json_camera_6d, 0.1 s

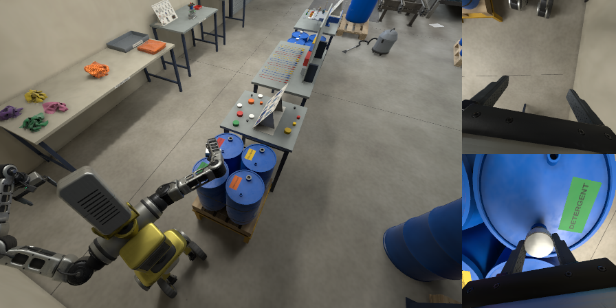R -127 50 1452, -1 60 80, -100 -4 1, 49. L -910 195 935, -1 60 80, -64 61 -46, 110. Base. Camera 1257, 1 -60 -80
{"right": {"position": [-0.127, 0.050, 1.452], "rotation": [-0.039, 0.799, -0.600, -0.999, -0.040, 0.012], "gripper": 0.049}, "left": {"position": [-0.910, 0.195, 0.935], "rotation": [0.768, 0.517, -0.378, -0.640, 0.612, -0.463], "gripper": 0.110}, "base": [0.000, 0.000, 0.000]}

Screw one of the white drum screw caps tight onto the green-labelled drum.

{"right": {"position": [-0.127, 0.059, 1.466], "rotation": [-0.037, 0.802, -0.596, -0.999, -0.031, 0.021], "gripper": 0.036}, "left": {"position": [-0.910, 0.195, 0.935], "rotation": [0.768, 0.517, -0.378, -0.640, 0.612, -0.463], "gripper": 0.110}, "base": [0.000, 0.000, 0.000]}
